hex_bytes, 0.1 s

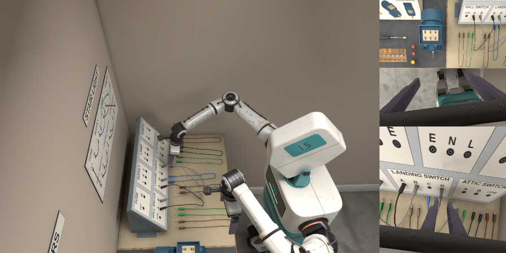R -141 1480 1020, -23 97 1, -1 -1 100, 24. L 121 1198 562, 0 100 0, -17 0 99, 128. Base. Camera 2427, -2 76 65, 100 2 0

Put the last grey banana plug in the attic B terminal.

74988B7A680292A804FFF800800800800800800000800800800
